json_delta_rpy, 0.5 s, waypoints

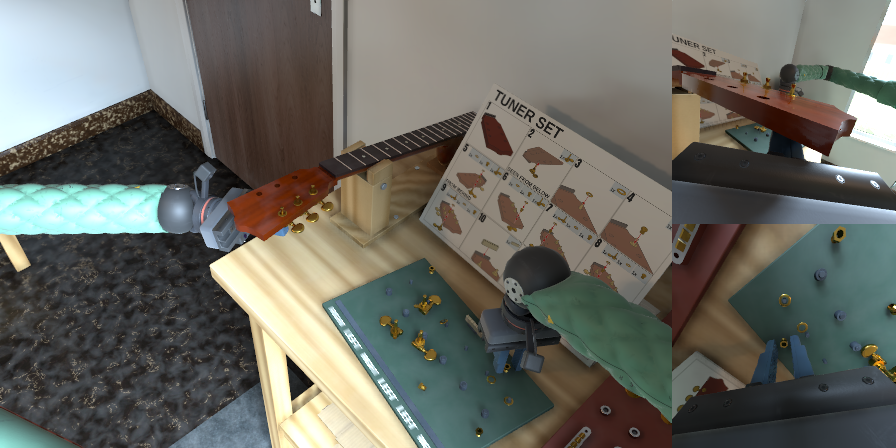R 681 -282 850, 0 0 -100, -57 82 0, 20. L 676 127 973, 6 -99 16, -100 -7 0, 0. Base. Camera 73 -295 1719, 62 33 -71, 46 -89 -1

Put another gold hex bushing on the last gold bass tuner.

{"right": {"position": {"x": -1.0, "y": 0.9, "z": 5.9}, "rotation": {"roll": 0.0, "pitch": 0.0, "yaw": 0.3}, "grip": 0.00}, "left": {"position": {"x": -0.2, "y": -0.5, "z": 3.1}, "rotation": {"roll": -0.8, "pitch": -0.1, "yaw": 0.0}}}
